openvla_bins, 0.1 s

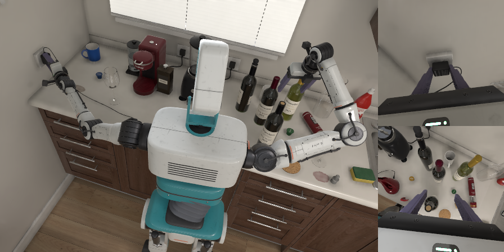R 447 -161 1244, -8 38 92, 100 4 7, 90. L -757 -352 1523, -63 -61 49, 7 -67 -74, 53. Base. Camera 1114, 8 -67 -74

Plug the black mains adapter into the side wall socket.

128 128 128 128 128 128 179 127 128 128 128 128 128 87 128 128 128
